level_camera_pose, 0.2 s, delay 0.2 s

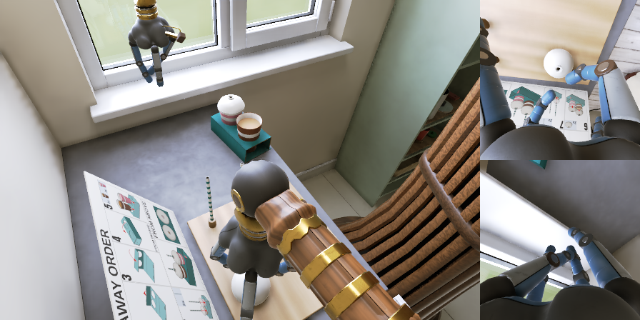R -255 515 852, 0 100 0, -96 0 -29, 0, tips 0 27 160, 32 5 189, -1 35 190, -32 3 189. L 35 614 250, 1 100 0, 99 -1 -15, 35, tips 0 28 163, 146 0 158, 0 -27 162, -146 0 158. Base. Camera 1585, 1 74 68, 100 -1 0
R436629463500600500404500471000t500500500i500500500m500500500r500500500 L509654312501600500599499485035t500500500i500500500m500500500r500500500 B500500500

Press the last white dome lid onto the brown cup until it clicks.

Rt500501499m500498499r500500501 L509665313500600500599500485035t500499499
